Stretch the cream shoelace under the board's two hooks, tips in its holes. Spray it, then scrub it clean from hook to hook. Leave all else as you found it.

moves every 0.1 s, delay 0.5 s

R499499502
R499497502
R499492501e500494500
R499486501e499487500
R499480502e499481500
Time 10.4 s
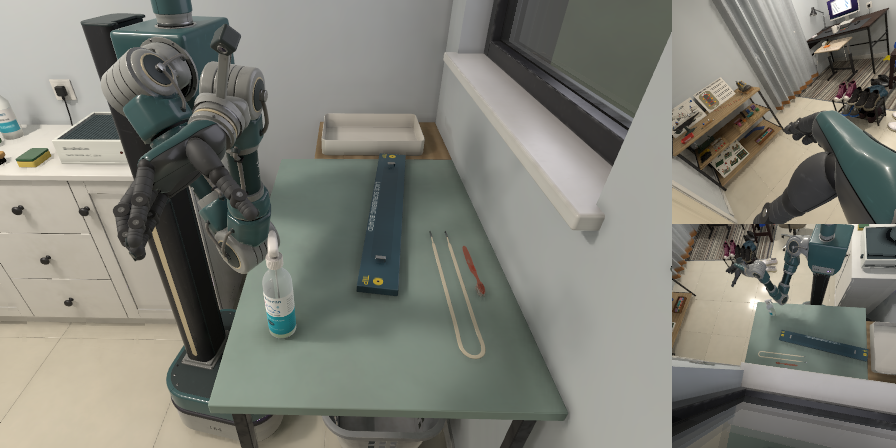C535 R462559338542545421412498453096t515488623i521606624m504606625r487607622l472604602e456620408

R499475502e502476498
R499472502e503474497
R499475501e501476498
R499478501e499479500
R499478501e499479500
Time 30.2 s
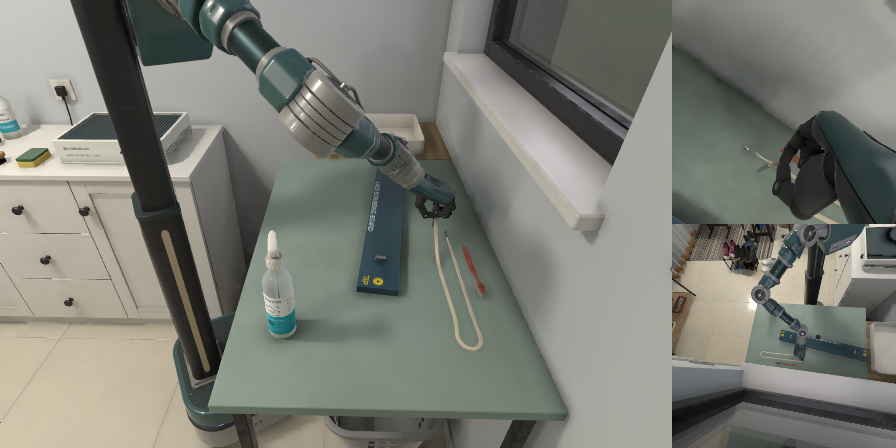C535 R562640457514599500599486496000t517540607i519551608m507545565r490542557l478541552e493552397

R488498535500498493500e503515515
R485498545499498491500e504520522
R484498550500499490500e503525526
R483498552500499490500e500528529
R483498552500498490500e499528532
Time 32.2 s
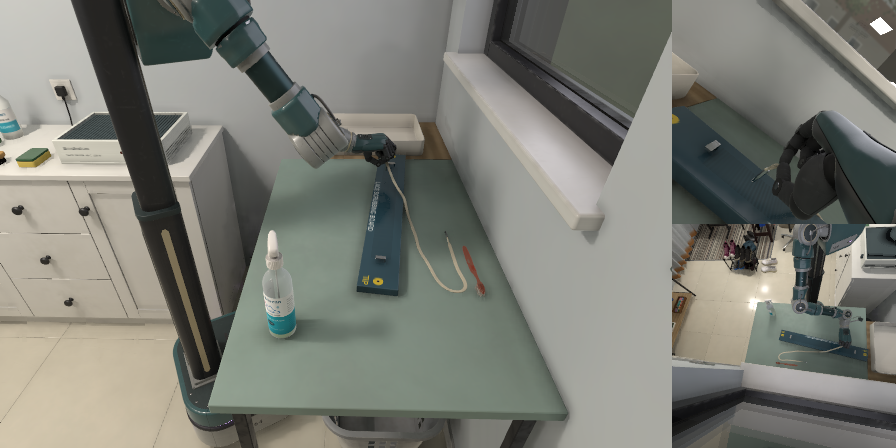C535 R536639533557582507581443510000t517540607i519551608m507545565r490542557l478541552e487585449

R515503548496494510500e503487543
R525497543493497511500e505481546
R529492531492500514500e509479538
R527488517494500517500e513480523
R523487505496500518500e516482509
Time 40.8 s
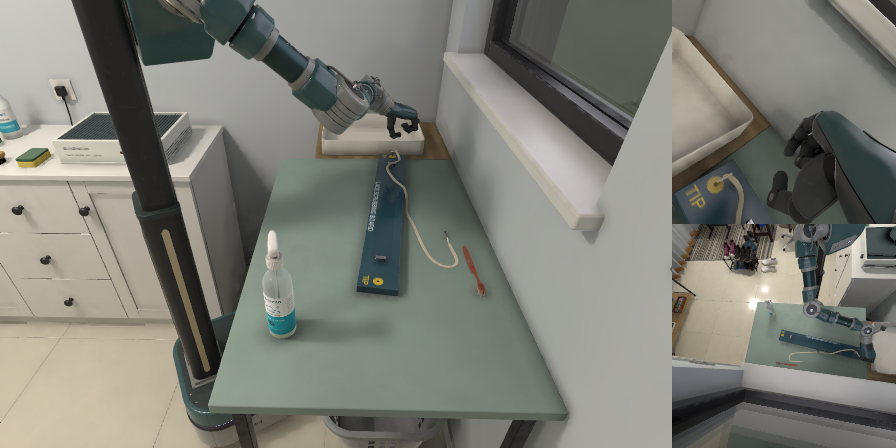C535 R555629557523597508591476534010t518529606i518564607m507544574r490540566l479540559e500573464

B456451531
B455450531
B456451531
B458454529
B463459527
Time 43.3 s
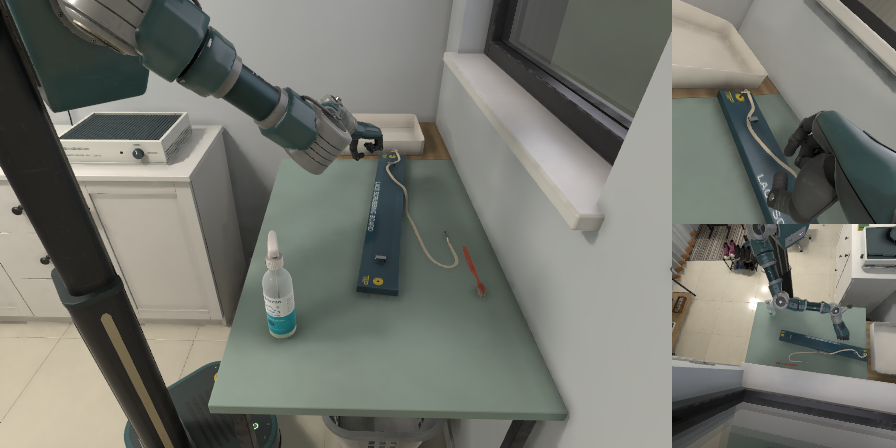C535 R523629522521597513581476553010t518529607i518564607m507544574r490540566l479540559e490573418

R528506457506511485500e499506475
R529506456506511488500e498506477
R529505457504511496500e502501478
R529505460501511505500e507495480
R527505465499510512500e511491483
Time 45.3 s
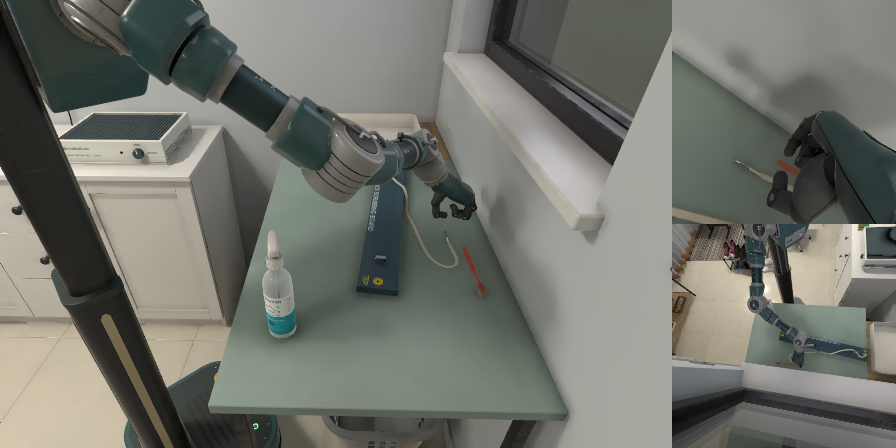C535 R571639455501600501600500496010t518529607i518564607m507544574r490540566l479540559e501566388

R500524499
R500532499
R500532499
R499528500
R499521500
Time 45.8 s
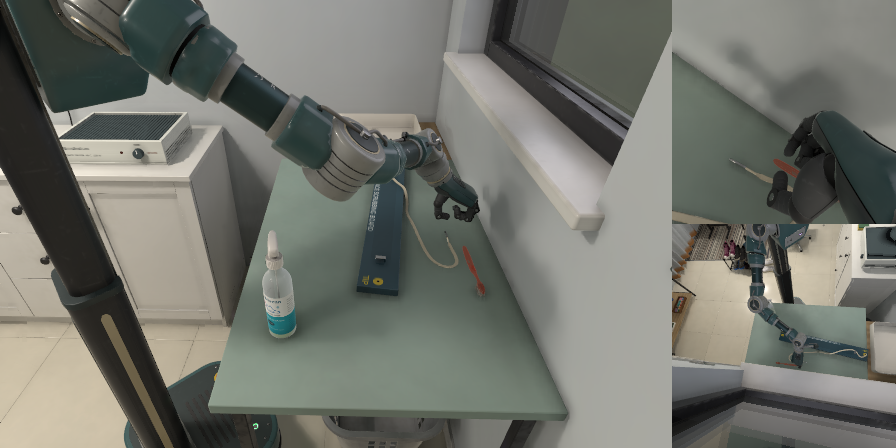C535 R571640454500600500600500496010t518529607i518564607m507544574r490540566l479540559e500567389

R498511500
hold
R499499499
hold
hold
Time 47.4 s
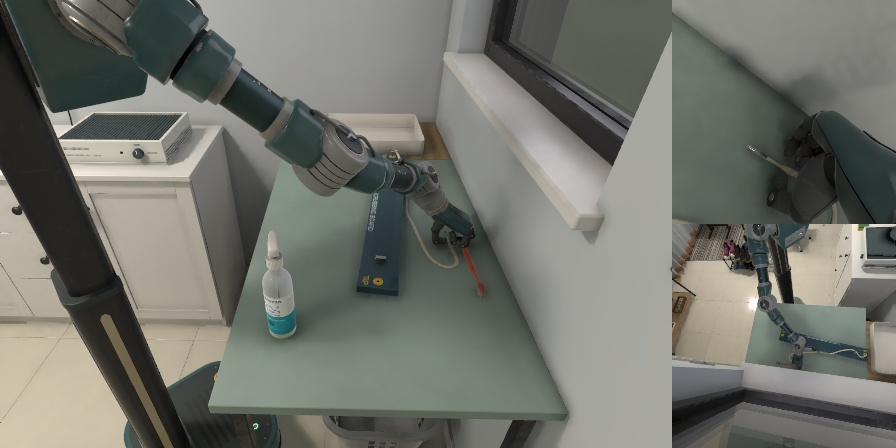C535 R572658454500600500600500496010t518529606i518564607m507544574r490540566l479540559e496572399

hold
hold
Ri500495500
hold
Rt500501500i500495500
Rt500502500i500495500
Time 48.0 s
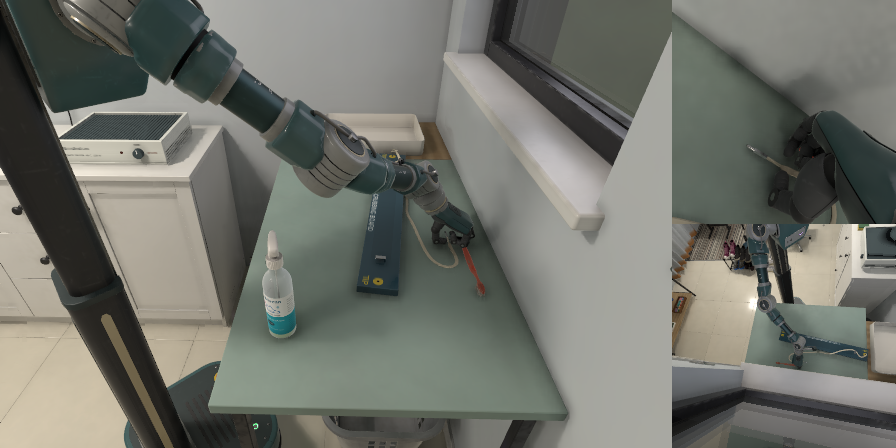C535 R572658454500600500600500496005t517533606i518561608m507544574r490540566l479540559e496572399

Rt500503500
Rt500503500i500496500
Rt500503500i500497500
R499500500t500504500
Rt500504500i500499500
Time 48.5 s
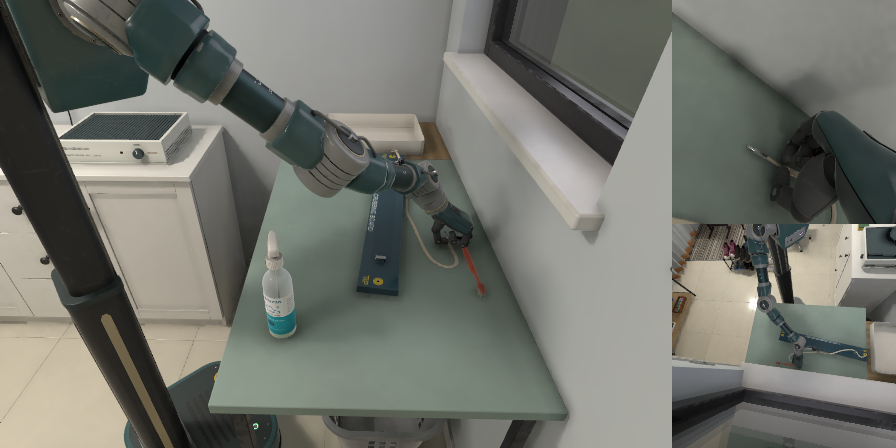C535 R572658454500600500600500496000t517535606i519555608m507544574r490540566l479540559e496572399

R498500500t501505500i501496499
hold
Rt500501499i500499499
Rt500504497i500496497m500500499r500500499l500500499
Rt501505497i501495497m500500497r500500497l500500497
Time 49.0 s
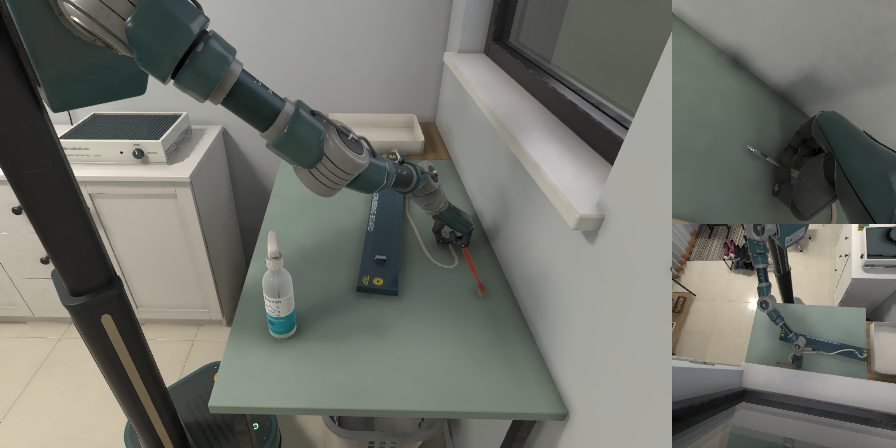C535 R572658454500600500600500496000t517539607i519551608m507544574r490540566l479540559e496572400

R498496500
R498491500m500500497r500500497
R499485501m500500497r500500497l501501498
R498483500m500500497l501501498
R498479502500500497500m500500497r500500497l500501498
R498475504500500494500m500500497r500500497l500500498
R497472506500500492500m500500497l500500498
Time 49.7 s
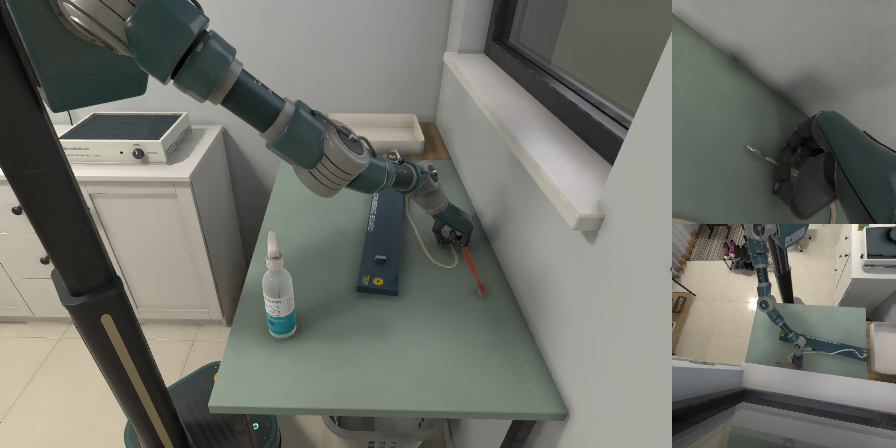C535 R572657454500600500600500496000t518540607i520551608m507544571r490540563l479540557e496572398

R497473505500500491500m500500497r500501498l500501498
R497478505500500493500m500501498
R499488503
R499496501500500499500r499502499
hold
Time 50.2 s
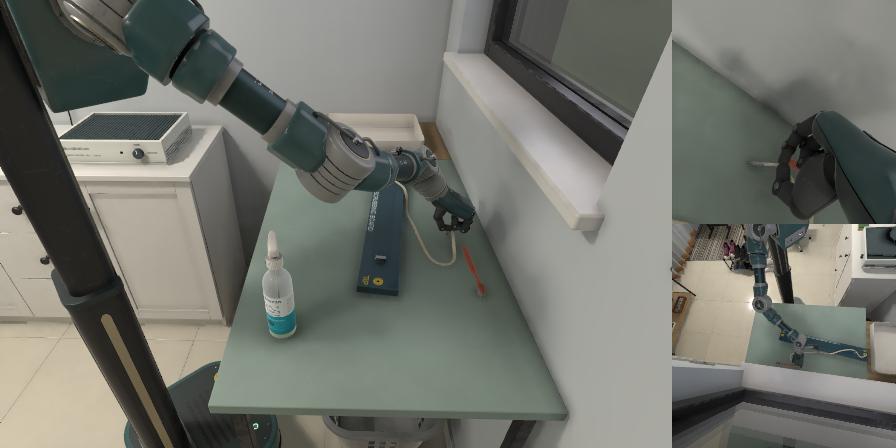C535 R572646455507600500600493496000t518540607i520551608m507544566r490540559l479541553e498570391

hold
hold
hold
hold
hold
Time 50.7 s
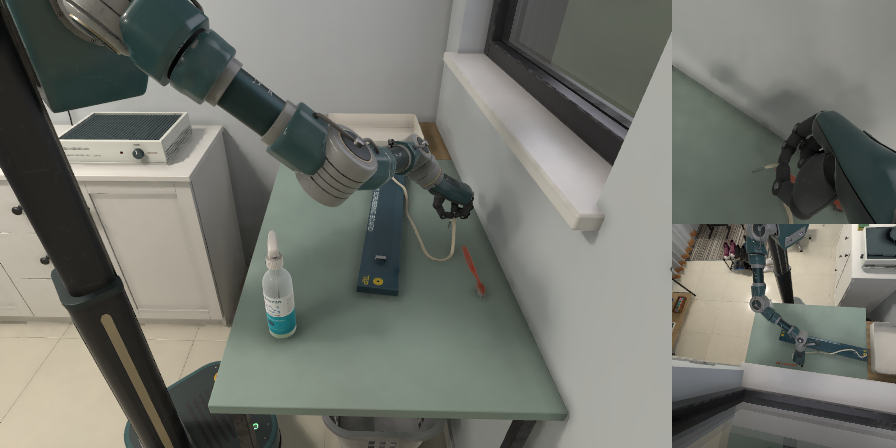C535 R572640457514599500599486496000t518540607i520551608m507545564r490542557l478542552e498570389

hold
R491495490499500495500
R484490478499501491500e498499469
R476486465499502486500e495498455
R472483458499502483500
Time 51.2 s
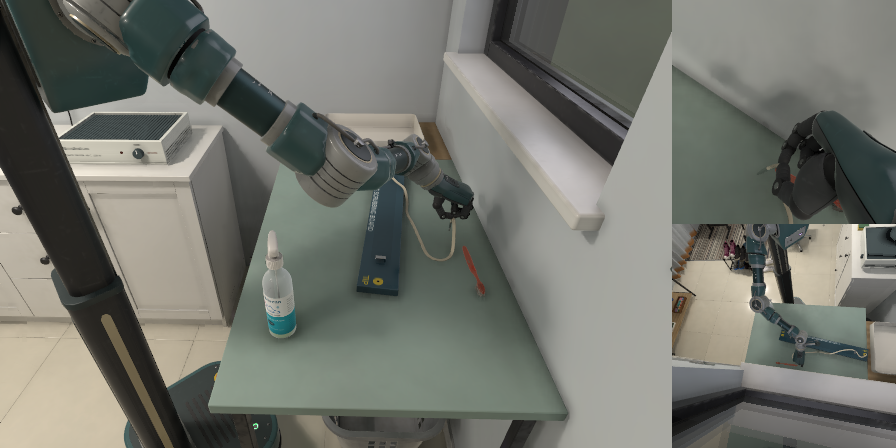C535 R572640456514599500599486496000t518540607i520551608m507545564r490543557l478542552e498570389

R469483456499502482500
R469484456499501484500
R470492455499500493500e492484456
R471500454500498502500
R473505453500497508500
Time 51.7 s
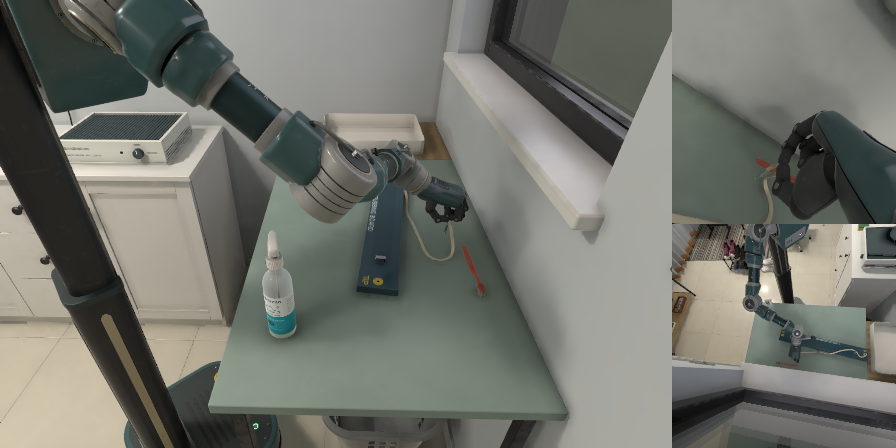C535 R564635444531595498595469494000t518540607i520551608m507545564r490543557l478542552e496569373

R472506453500496510500
R472506453500496511500
R472506455500496511500
R474505463500498514500
R476504471500499517500
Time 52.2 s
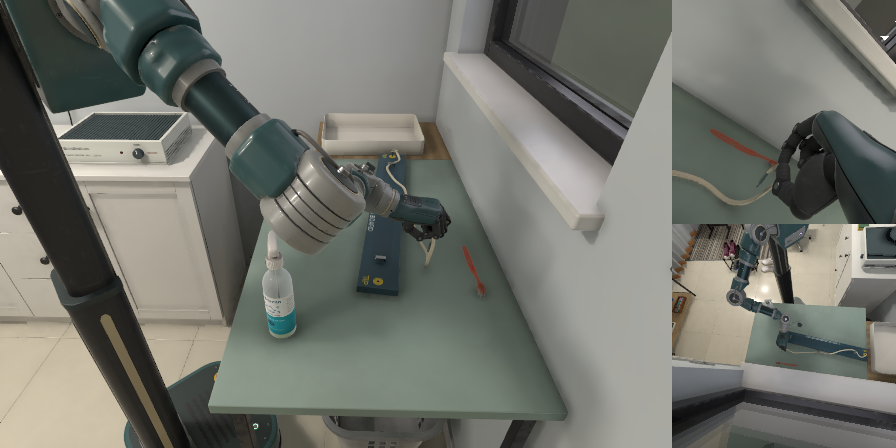C535 R550632421539592498592461496000t518540607i520551608m507545564r490543557l478542552e491561350

R478503476500500520500
R478504477499500520500
R479503480499500520500
R478503482500500520500
R476500490500500520500
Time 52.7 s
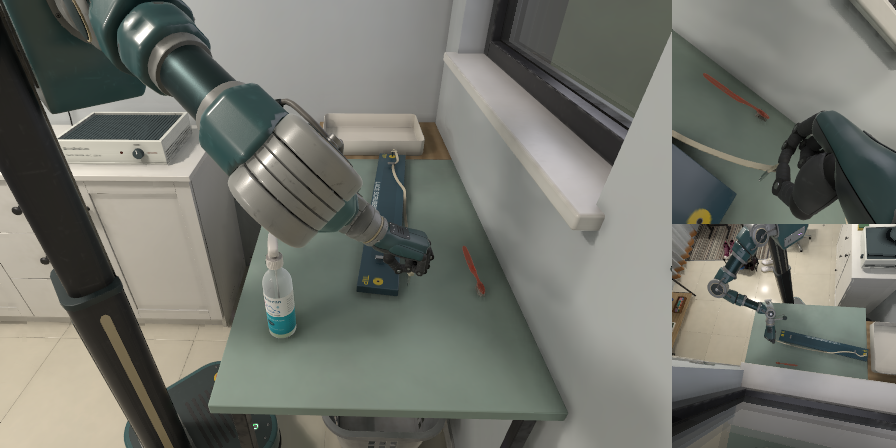C535 R536636401517599500599483501000t518540607i520551608m507545564r490543557l478542552e489543335

R473498498500500519500
R471498504500500517500
R470502505499500514500
R469508505499500508500
R470514504
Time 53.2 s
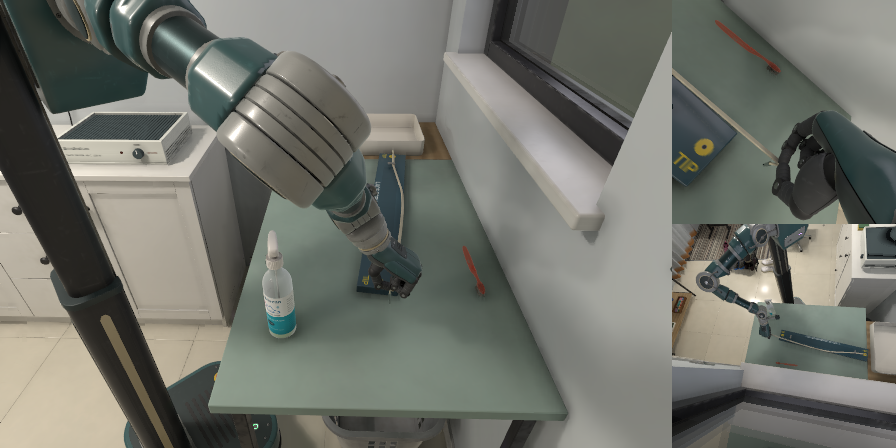C535 R523638391482598500598518501000t518540607i520551608m507545564r490543557l478542552e490530331

R477522503500500501500
R488528500
R502526498i500496497e500517506
R513519496
R523509496
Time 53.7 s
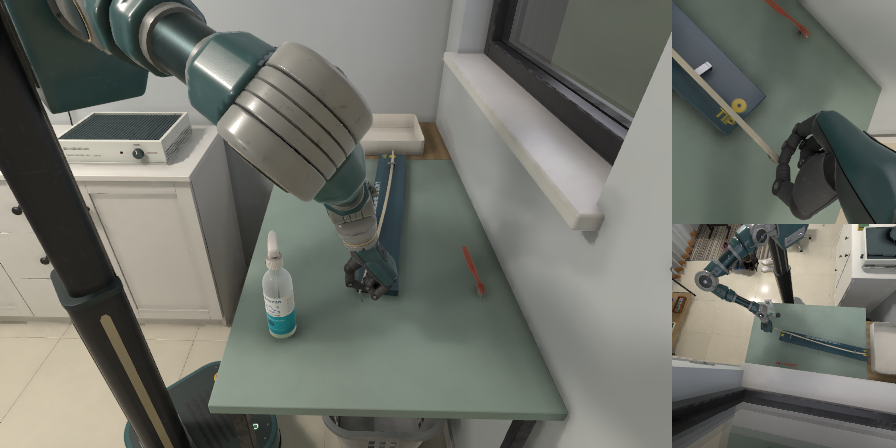C535 R508641393463593500593537501000t518540607i520551608m507545564r490543557l478542552e490532331

R527503495500500498500
R529499495500500494500
R528498495500500491500
R527498496500500488500
R526497496500500486500
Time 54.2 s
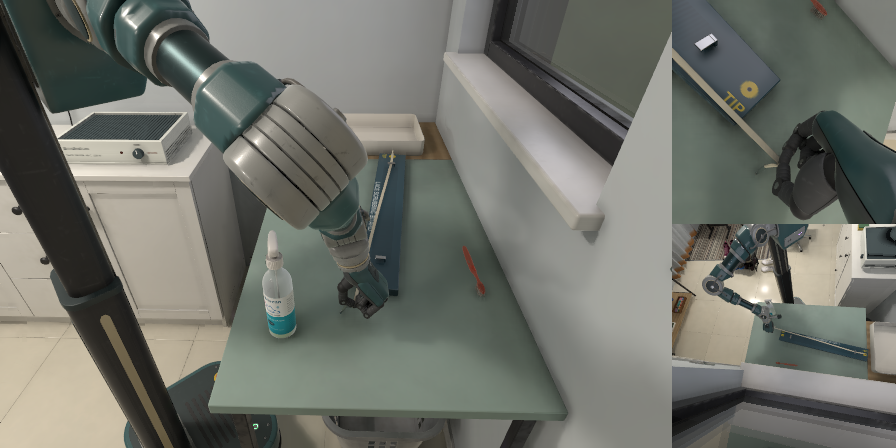C535 R510652392462593500593538501000t518540607i520551608m507545564r490543557l478542552e490539334

R521493499500500484500
R515487502500500482500
R508480507501500482500
R502477511501500483500
R499478518500500487500
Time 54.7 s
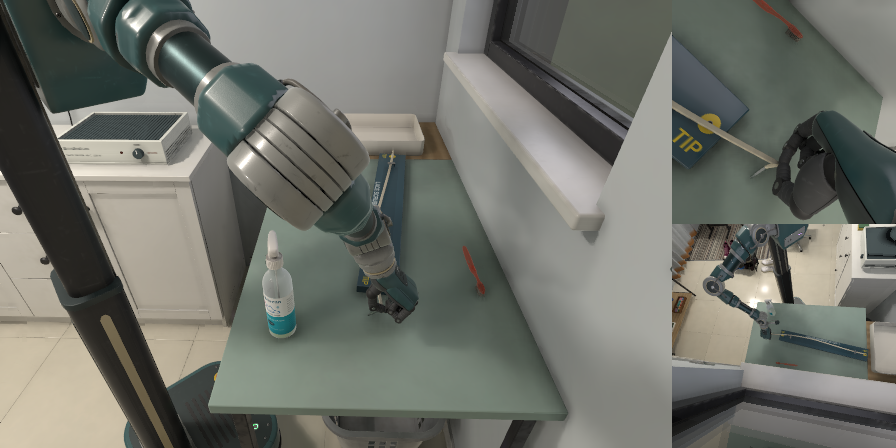C535 R526651389477597499597523501000t518540607i520551608m507545564r490543557l478542552e490540334

R496482525500500492500
R494486529
R490490528
R486496524
R483500520
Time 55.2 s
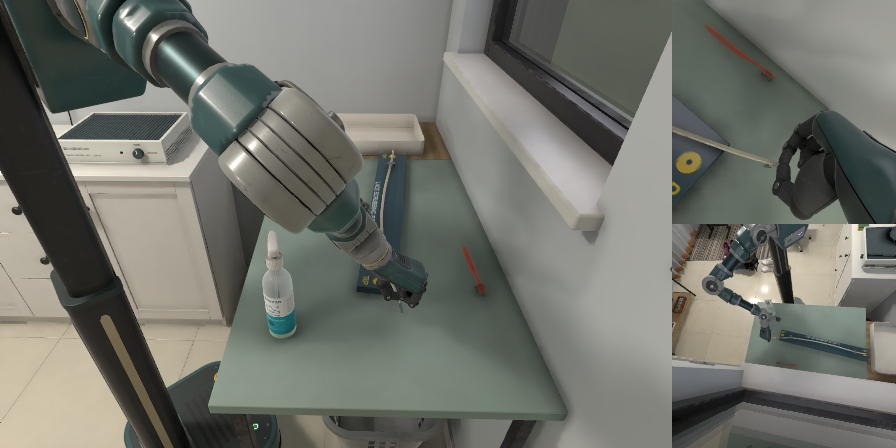C535 R532642394506600500600494501000t518540607i520551608m507545564r490543557l478542552e489540333

R482502517
R483502514e500511507
R489502509
hold
hold
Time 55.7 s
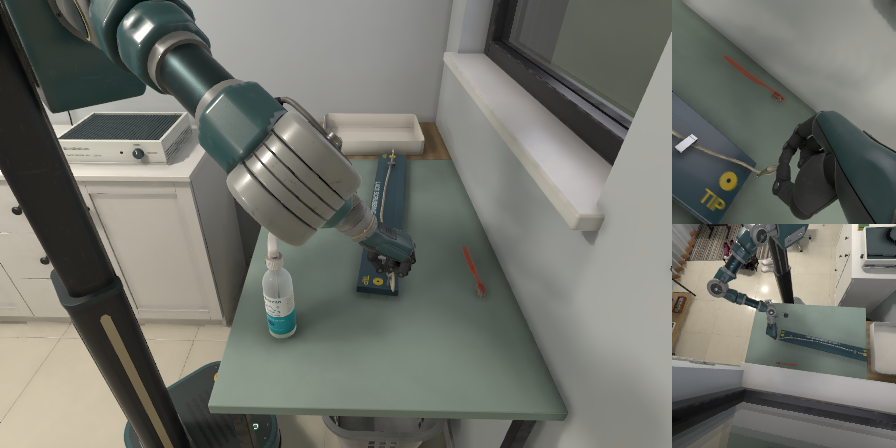C535 R527638407509600500600491500000t518540607i520551608m507545564r490543557l478542552e489547337

hold
hold
hold
hold
hold
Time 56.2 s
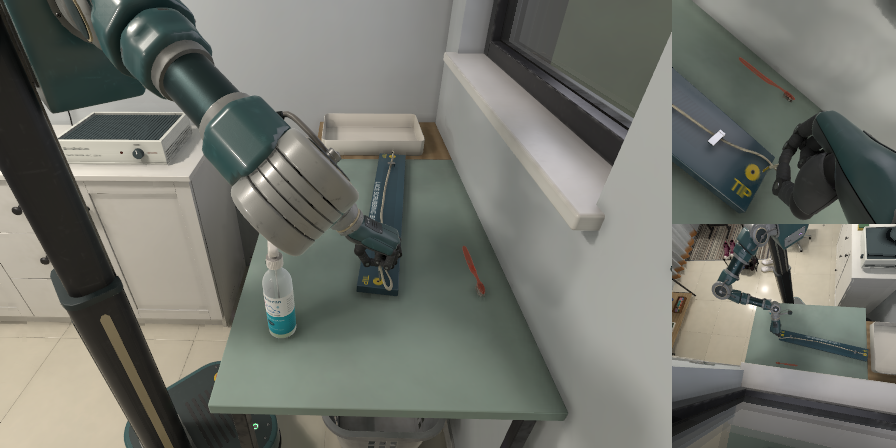C535 R523639411509600500600491501000t518540607i520551608m507545564r490543557l478542552e489551339

hold
hold
hold
hold
hold
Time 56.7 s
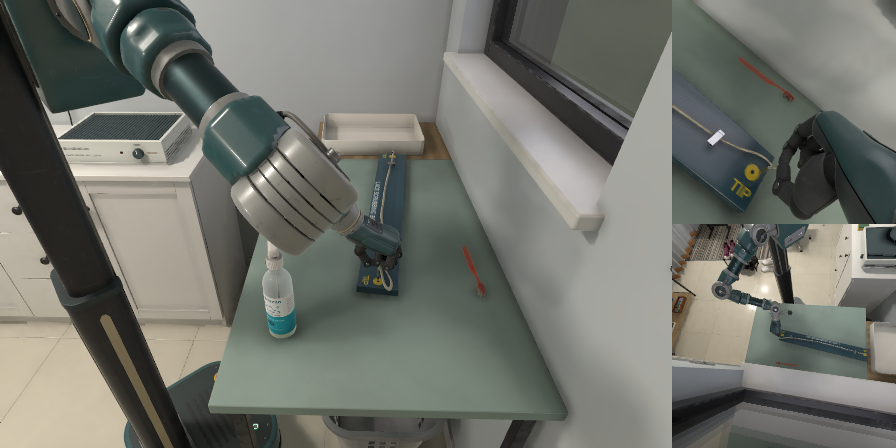C535 R523639411509600500600491501000t518540607i520551608m507545564r490543557l478542552e489551339

hold
hold
hold
hold
hold
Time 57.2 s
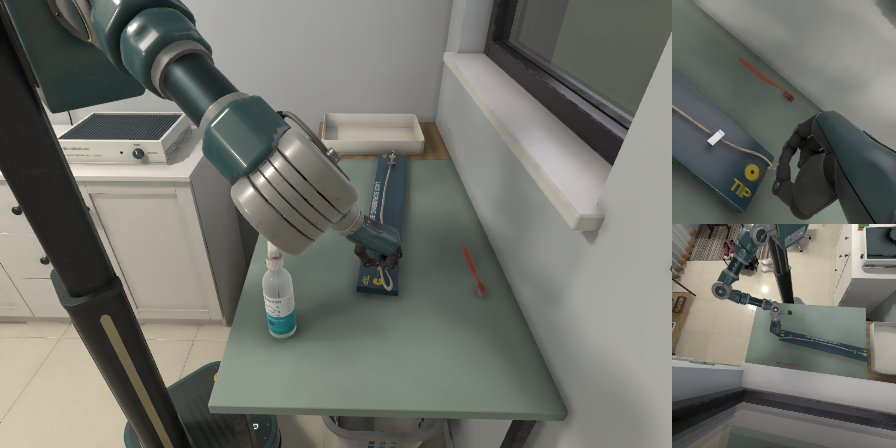C535 R523639411509600500600491501000t518540607i520551608m507545564r490543557l478542552e489551339

hold
hold
hold
hold
hold
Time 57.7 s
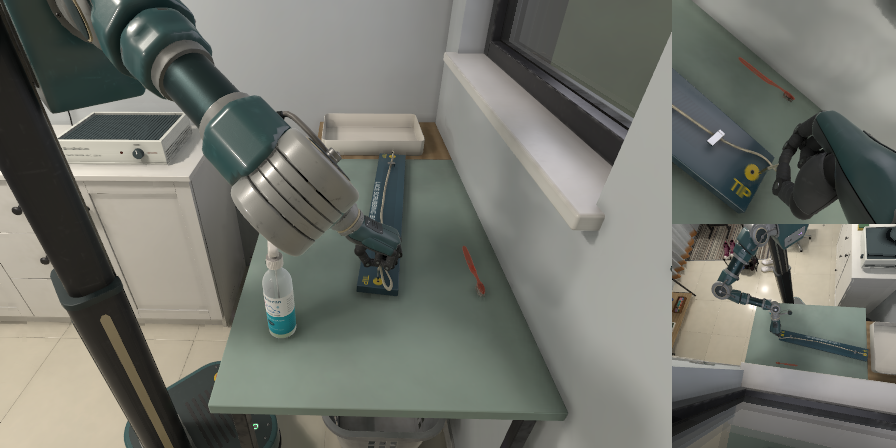C535 R523639411509600500600491501000t518540607i520551608m507545564r490543557l478542552e489551339

hold
hold
hold
hold
hold
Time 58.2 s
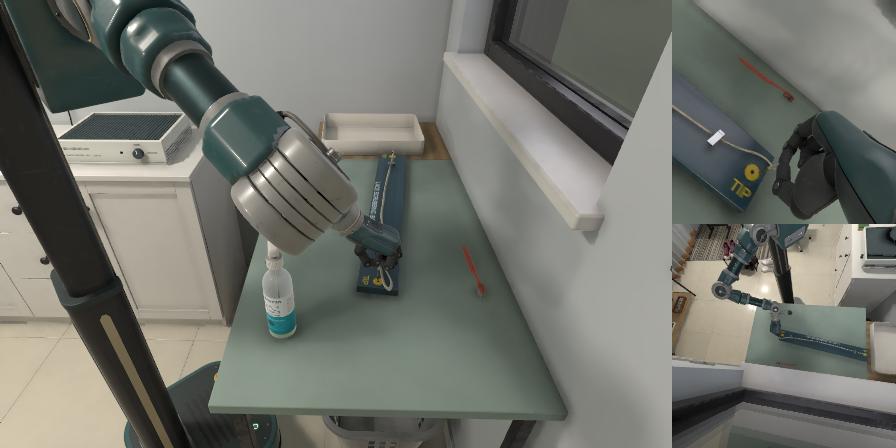C535 R523639411509600500600491501000t518540607i520551608m507545564r490543557l478542552e489551339

hold
hold
hold
hold
hold
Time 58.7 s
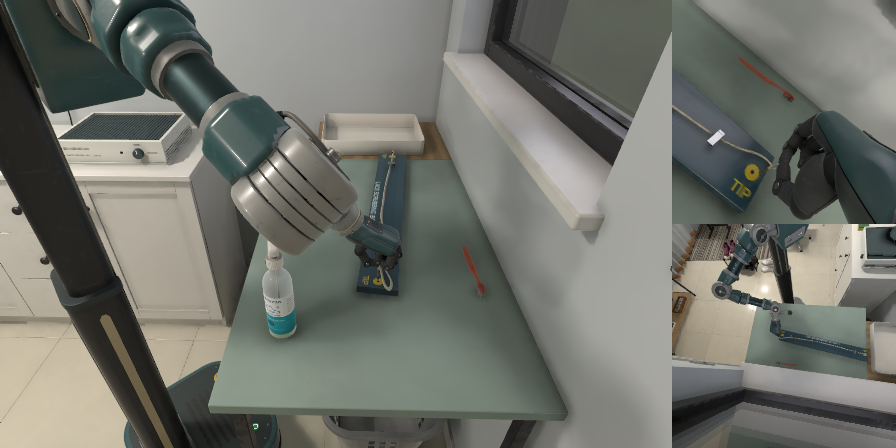C535 R523639411509600500600491501000t518540607i520551608m507545564r490543557l478542552e489551339

hold
hold
hold
hold
hold
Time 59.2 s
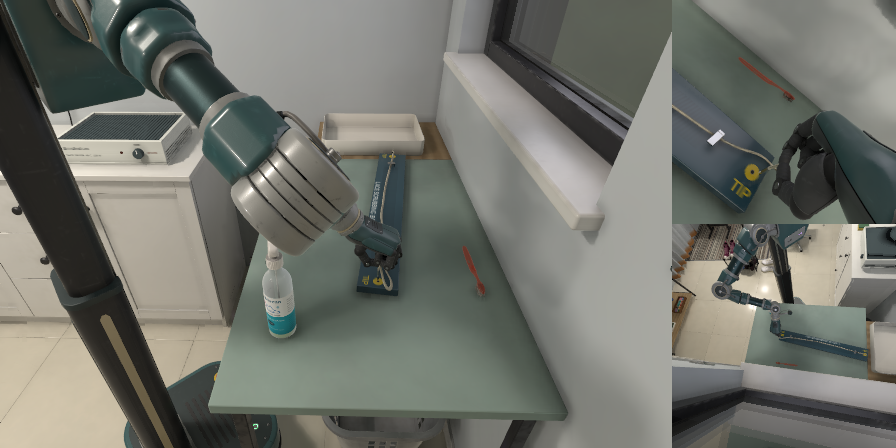C535 R523639411509600500600491501000t518540607i520551608m507545564r490543557l478542552e489551339

hold
hold
hold
hold
hold
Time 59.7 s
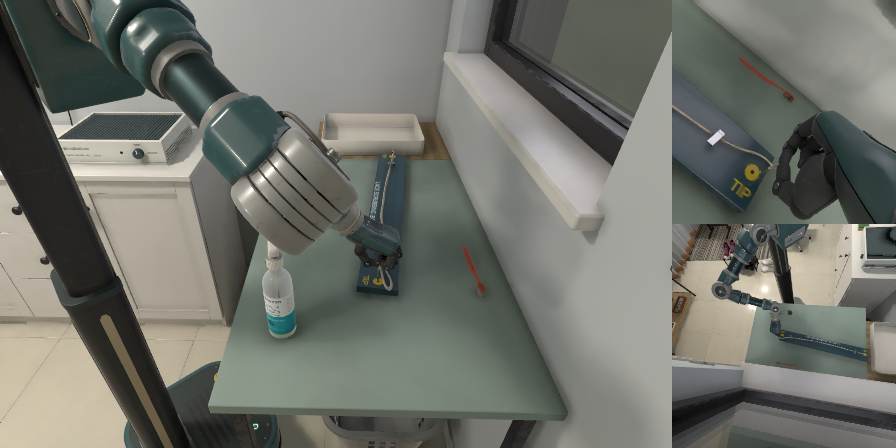C535 R523639411509600500600491501000t518540607i520551608m507545564r490543557l478542552e489551339

hold
hold
hold
hold
hold
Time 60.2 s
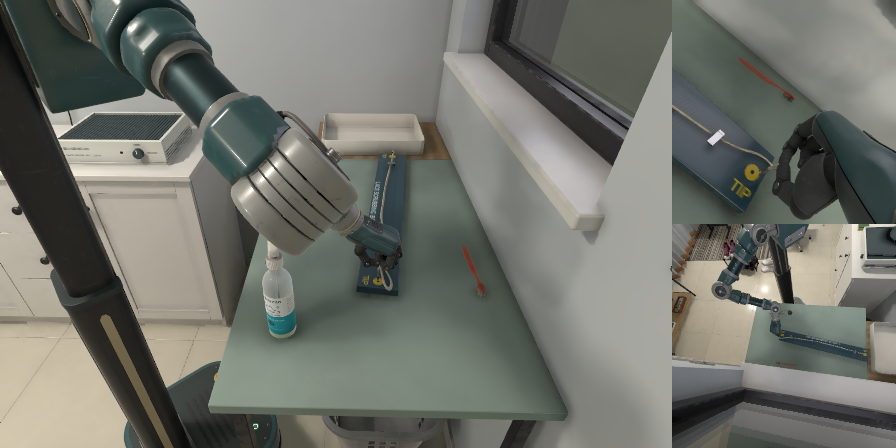C535 R523639411509600500600491501000t518540607i520551608m507545564r490543557l478542552e489551339

hold
hold
hold
hold
hold
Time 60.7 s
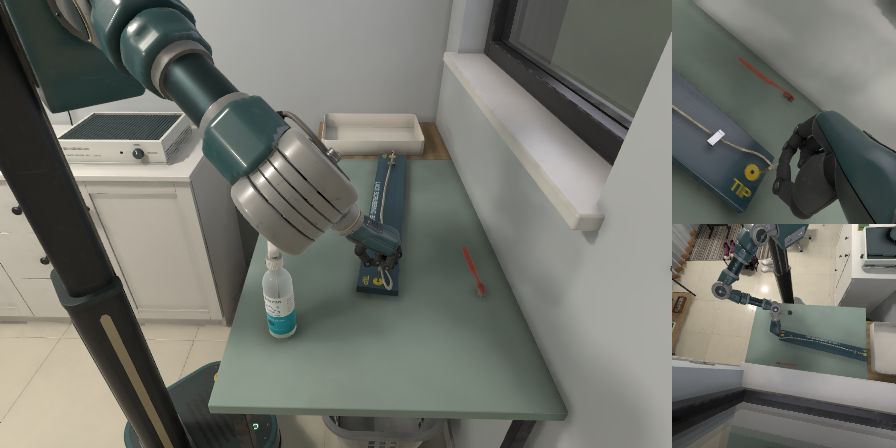C535 R523639411509600500600491501000t518541607i520550607m507545564r490543557l478542552e489551339

hold
hold
hold
hold
hold
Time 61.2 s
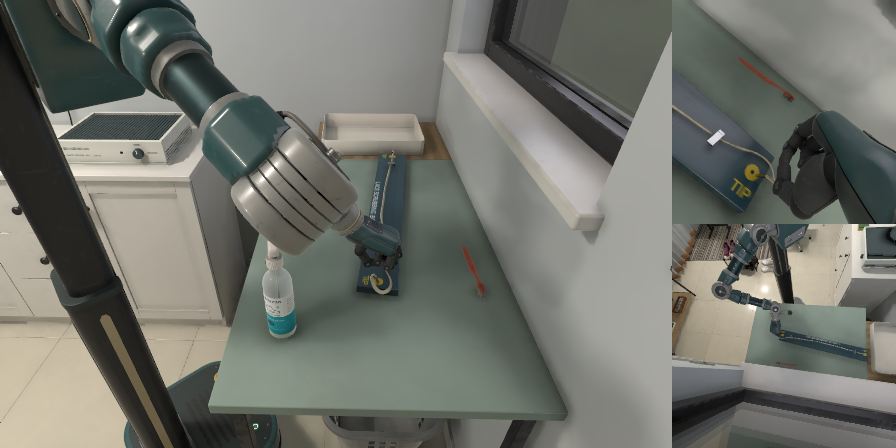C535 R523639411509600500600491501000t517541607i520551608m507545564r490543557l478542552e489551339

hold
hold
hold
hold
hold
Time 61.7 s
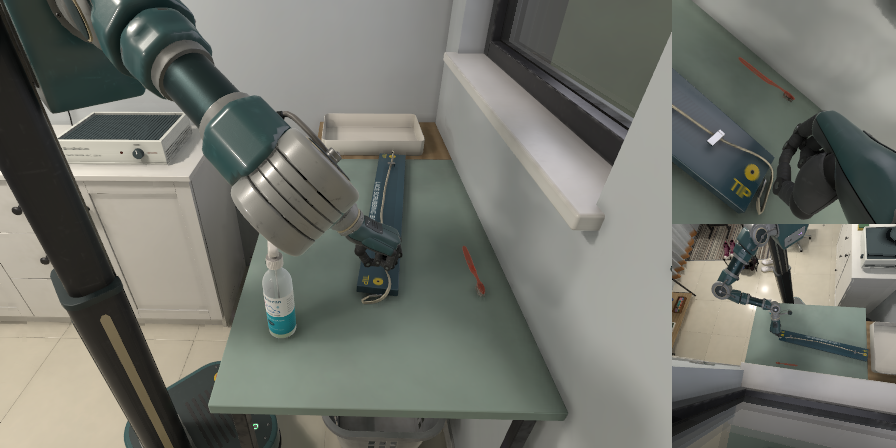C535 R523639411509600500600491501000t517541607i520551608m507545564r490543557l478542552e489551339

R498501502
R498503504
R498504505
R498503504
hold
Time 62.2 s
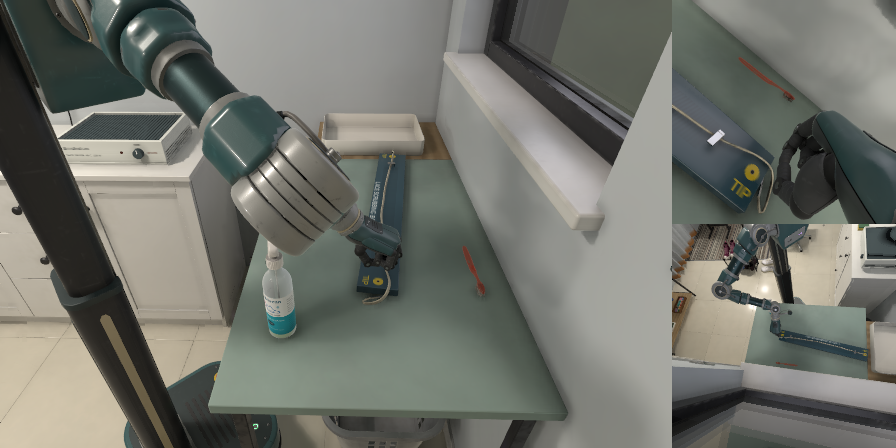C535 R523639411509600500600491501000t517541607i520551608m507545564r490543557l478542552e489551339

hold
hold
R499500500
R499501500
R499502500
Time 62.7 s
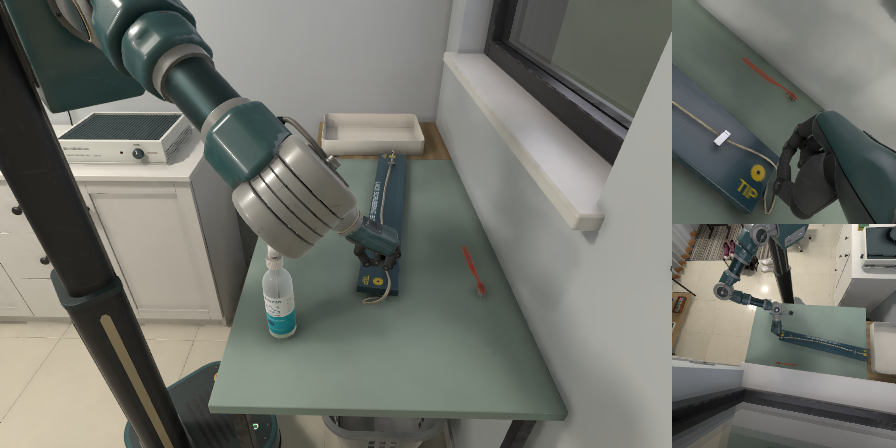C535 R523640412509600500600491501000t517541607i520551608m507545564r490543557l478542552e488553340

R499503499
R499503499
R500502500
R500502500
R500502500
R499502499
R499501499
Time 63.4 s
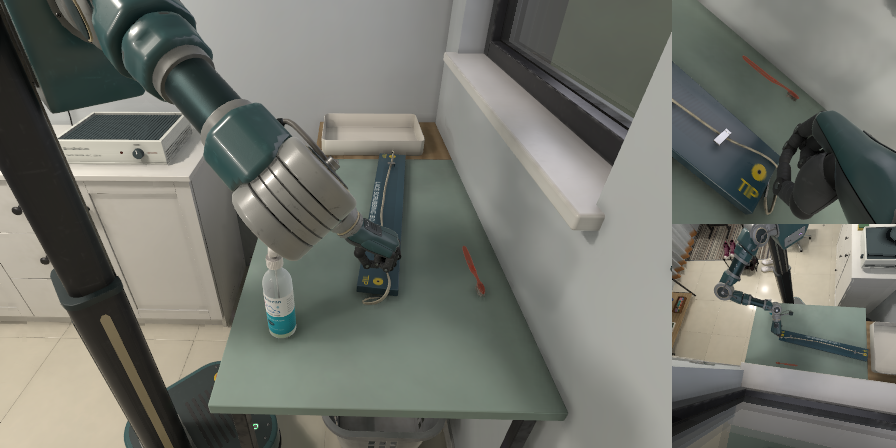C535 R523642412509600500600491501000t517541607i520551608m507545564r490543557l478542552e488554340

hold
hold
hold
R499500501e507494503
Re512489505
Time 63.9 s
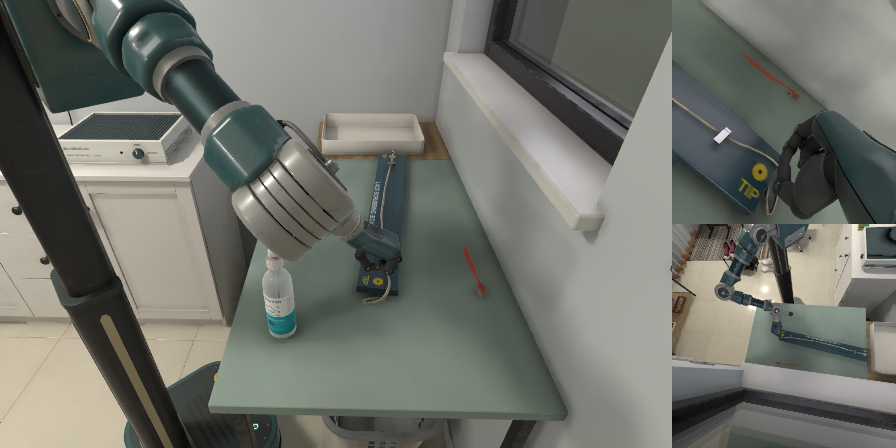C535 R523643412508600500600492501000t517541607i520551608m507545564r490543557l478542552e488554340

Re514487507
Re514487507
R498499500e513488508
Re512488508
Re512488508
Re511490509
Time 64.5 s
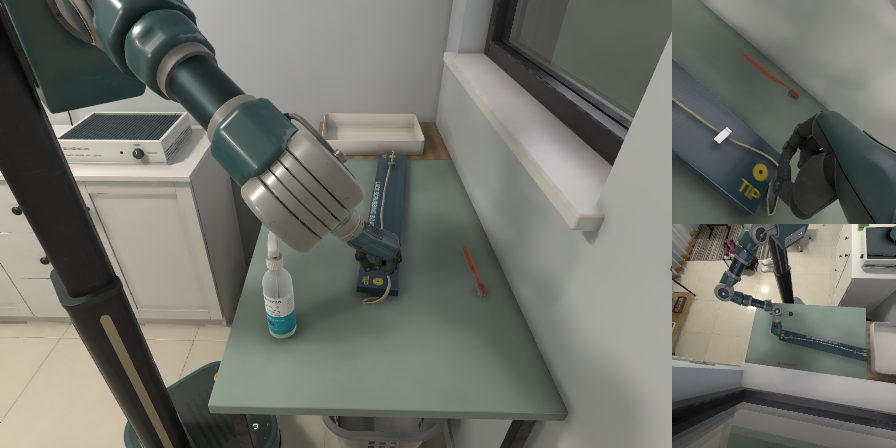C535 R524643412509600500600491501000t517541607i520551608m507545564r490543557l478542552e492551342

Re511490510
Re511489510
Re511489510
Re509490509
hold
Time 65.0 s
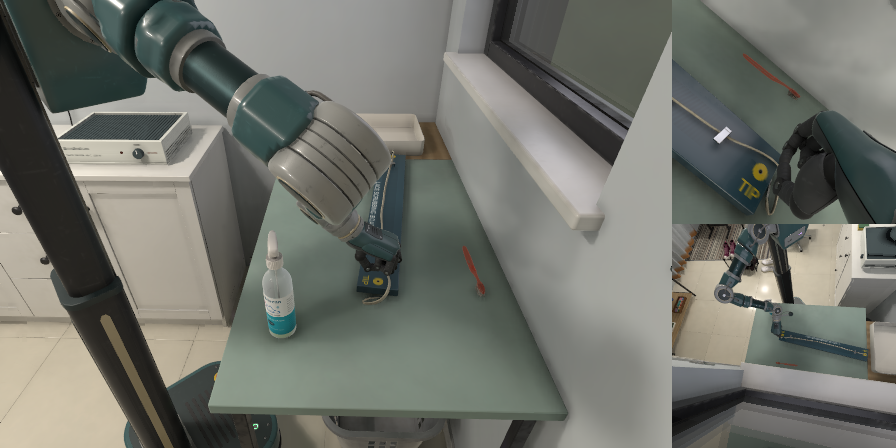C535 R523643412509600500600491501000t517541607i520551608m507545564r490543557l478542552e498546347

hold
hold
hold
R491498493500502500500
R485497486499505501500t501501498i500500499m500499503r500500502l501499502
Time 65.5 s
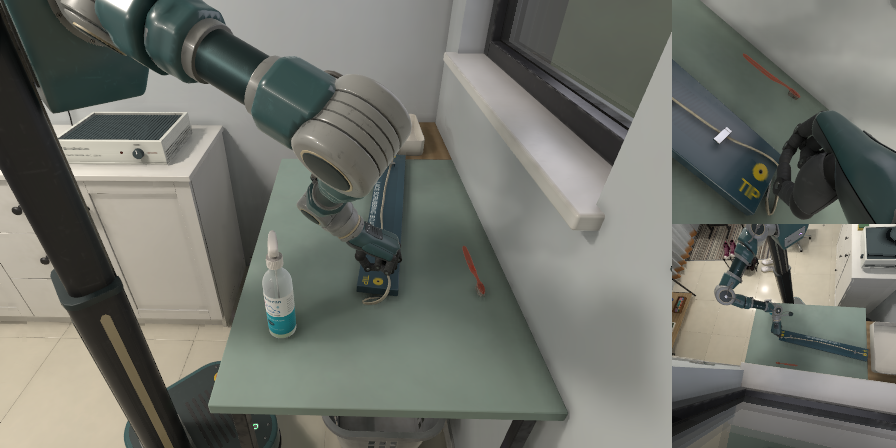C535 R523643412509600500600491501000t517541607i520551608m507545564r490543557l478542552e503541351

R485500485499510503500t500496500i499506500m500500506r501498506l501499503
R489503491499514504500t500492501i499510500r500499504l500499504
R492505495499517505500m499500506r500498506e503505508
R494505496499518505500t500496500i499505501m499499505r500499505e504504509
R495506495499518505500i499502500r500499503l500500502
R494507495498518505500r500500501
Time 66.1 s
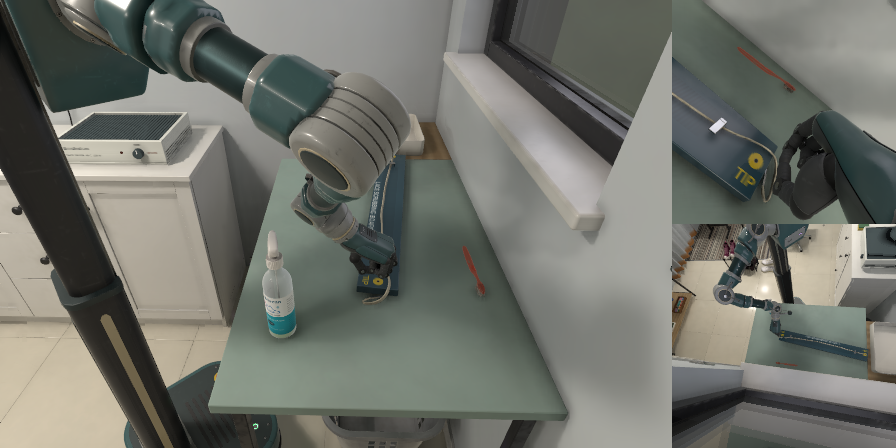C535 R519643407507600499600493493000t518540606i520552607m507544567r490542559l479541554e502541349

R495511496498514504500
R497516497499509502500l500500501
R497518498500505501500
R498517500
R498515500l501499501
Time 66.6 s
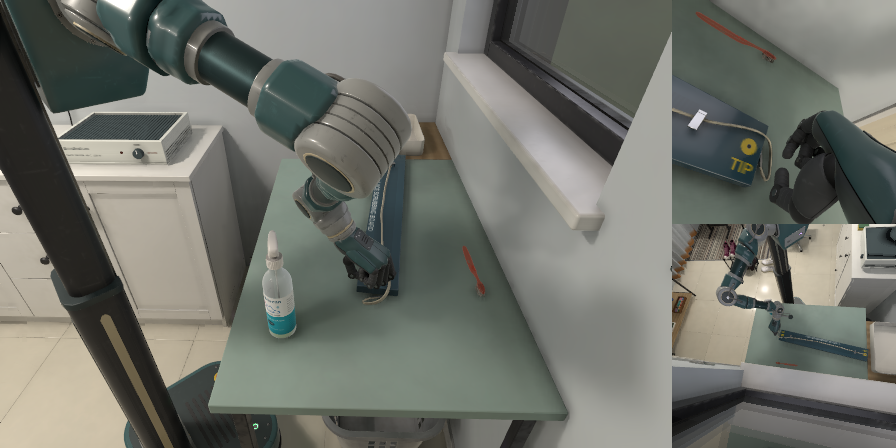C535 R516646405497600497593502463004t517533607i518561608m506543574r490540566l478540557e503544354

R499512500
R499507500
hold
hold
hold
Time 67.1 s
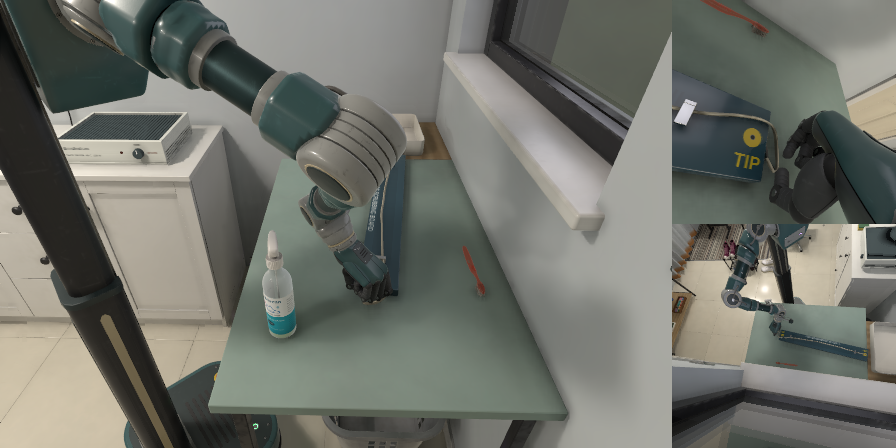C535 R515655404494600497589504455004t517533607i518561608m506543574r490540566l478540559e503549357

R499500500
R499502500
R498503500
R498503500
R499503501
R499503501
R499503501
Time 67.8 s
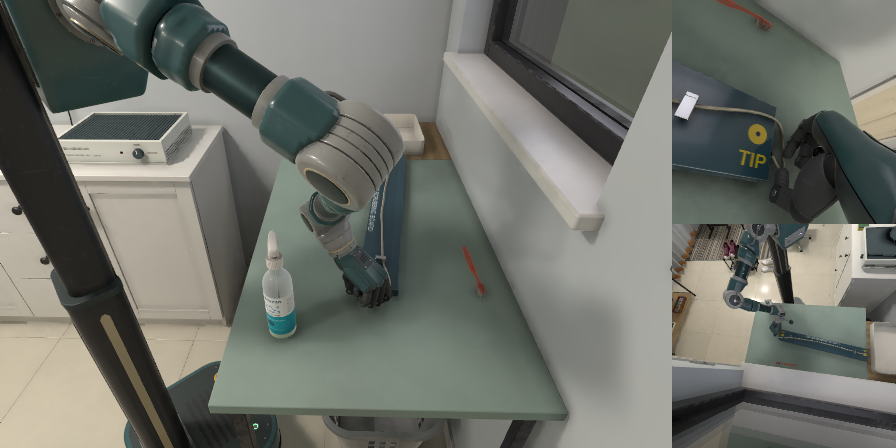C535 R515657404494600497589504455004t518533607i518561608m506543574r490540566l479540559e502551358

R499499500i500500501
hold
hold
hold
hold
